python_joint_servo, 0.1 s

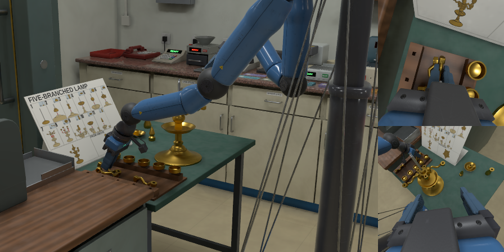R joints 45 -9 139 47 -110 -54, 384 -301 323, 58 39 -71, 56 -83 0, 94. L joints -11 28 44 -2 -45 3, 665 105 37, 45 -7 -89, -16 -99 0, 13. Torso joints 729. Base. Camera -34 1625 673, 25 -93 -28, -96 -26 2
right.servo_j([0.780, -0.164, 2.423, 0.825, -1.928, -0.938])
right.gripper.move(0.094)
left.servo_j([-0.194, 0.488, 0.767, -0.031, -0.778, 0.053])
left.gripper.move(0.013)
torso.move(0.729)
base.move(0.000, 0.000, 0.000)

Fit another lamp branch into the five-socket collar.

left.gripper.move(0.000)
